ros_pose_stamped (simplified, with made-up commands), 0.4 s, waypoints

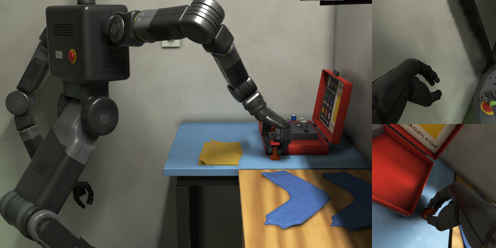R 324 -556 835, 0 0 -100, 67 -74 0, 11, tips 15 29 125, 23 56 126, 7 55 126, -10 40 66, -22 39 59. L 72 254 488, 28 5 -96, -95 -16 -28, 16, tips 15 -31 124, 23 -62 125, 7 -63 125, -10 -40 66, -21 -39 59. Base. Camera -880 -1613 1274, 61 76 -22, 78 -63 -2
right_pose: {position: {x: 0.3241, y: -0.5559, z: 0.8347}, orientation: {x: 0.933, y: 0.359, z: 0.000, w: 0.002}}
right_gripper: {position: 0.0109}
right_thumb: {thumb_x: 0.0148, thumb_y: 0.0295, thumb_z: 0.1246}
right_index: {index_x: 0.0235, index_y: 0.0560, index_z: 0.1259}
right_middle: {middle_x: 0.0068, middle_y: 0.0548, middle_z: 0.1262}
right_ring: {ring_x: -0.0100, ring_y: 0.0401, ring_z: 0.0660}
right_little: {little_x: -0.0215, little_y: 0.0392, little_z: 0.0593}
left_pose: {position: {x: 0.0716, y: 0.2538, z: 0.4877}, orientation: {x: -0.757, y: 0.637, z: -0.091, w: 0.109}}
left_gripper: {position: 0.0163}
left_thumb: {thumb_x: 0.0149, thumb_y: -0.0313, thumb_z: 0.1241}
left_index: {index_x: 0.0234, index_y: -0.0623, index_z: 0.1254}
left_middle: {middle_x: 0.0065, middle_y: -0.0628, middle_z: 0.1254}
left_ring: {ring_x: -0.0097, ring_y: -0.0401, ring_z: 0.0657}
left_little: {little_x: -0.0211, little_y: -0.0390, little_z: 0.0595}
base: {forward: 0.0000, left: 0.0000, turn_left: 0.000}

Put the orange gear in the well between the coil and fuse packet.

right_pose: {position: {x: 0.3239, y: -0.5564, z: 0.8433}, orientation: {x: 0.933, y: 0.359, z: -0.001, w: 0.002}}
right_gripper: {position: 0.0000}
right_thumb: {thumb_x: 0.0159, thumb_y: 0.0389, thumb_z: 0.1226}
right_index: {index_x: 0.0230, index_y: 0.0513, index_z: 0.1244}
right_middle: {middle_x: 0.0062, middle_y: 0.0545, middle_z: 0.1245}
right_ring: {ring_x: -0.0100, ring_y: 0.0401, ring_z: 0.0615}
right_little: {little_x: -0.0205, little_y: 0.0397, little_z: 0.0559}
left_pose: {position: {x: 0.0715, y: 0.2538, z: 0.4878}, orientation: {x: -0.757, y: 0.637, z: -0.091, w: 0.109}}
left_gripper: {position: 0.0167}
left_thumb: {thumb_x: 0.0154, thumb_y: -0.0312, thumb_z: 0.1249}
left_index: {index_x: 0.0234, index_y: -0.0624, index_z: 0.1246}
left_middle: {middle_x: 0.0065, middle_y: -0.0634, middle_z: 0.1258}
left_ring: {ring_x: -0.0098, ring_y: -0.0401, ring_z: 0.0655}
left_little: {little_x: -0.0216, little_y: -0.0389, little_z: 0.0595}
